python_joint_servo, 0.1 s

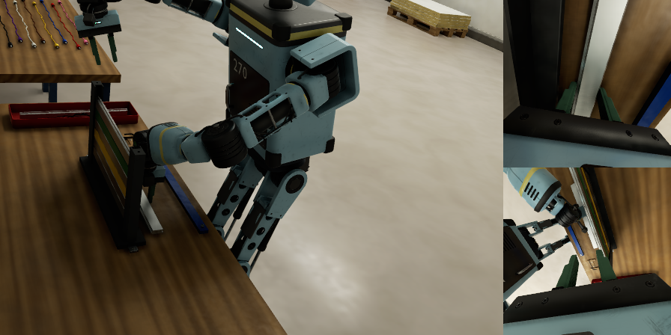R joints 118 8 -99 54 -59 102 -33, 518 -55 434, -26 7 -96, 95 -15 -27, 34. L joints 74 15 -104 81 66 -67 -17, 408 45 14, 0 0 -100, -100 2 0, 39. Torso joints 504. Base. Camera 889 1297 946, -49 -72 -49, -87 46 20
right.servo_j([2.058, 0.137, -1.721, 0.939, -1.027, 1.786, -0.578])
right.gripper.move(0.034)
left.servo_j([1.296, 0.254, -1.810, 1.415, 1.146, -1.171, -0.292])
left.gripper.move(0.039)
torso.move(0.504)
base.move(0.000, 0.000, 0.000)

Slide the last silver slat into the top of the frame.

left.servo_j([1.296, 0.254, -1.810, 1.416, 1.145, -1.172, -0.291])
left.gripper.move(0.028)
